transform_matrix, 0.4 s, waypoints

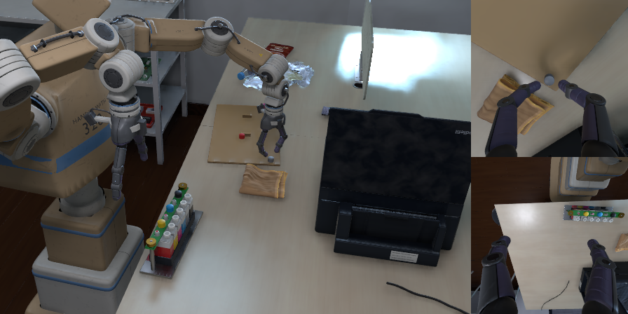R 280 -248 386, 0 0 -100, 0 100 0, 126, tips 0 -74 146, 0 74 147. L 463 448 47, 0 0 -100, 67 74 0, 29, tips 0 23 146, 0 -22 147. Base. Camera 729 -1185 1094, -19 82 -55, 97 24 2
right matrix: -1.000 -0.001 -0.003 0.280 -0.001 1.000 0.000 -0.248 0.003 0.000 -1.000 0.386; gripper: 0.126; thumb: 0.000 -0.074 0.146; index: 0.000 0.074 0.147
left matrix: -0.740 0.673 -0.002 0.463 0.673 0.740 0.002 0.448 0.003 0.000 -1.000 0.047; gripper: 0.029; thumb: 0.000 0.023 0.146; index: 0.000 -0.022 0.147
base: 0.000 0.000 0.000

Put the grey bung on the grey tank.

left matrix: -0.740 0.673 0.004 0.465 0.673 0.740 -0.002 0.447 -0.004 0.001 -1.000 0.025; gripper: 0.027
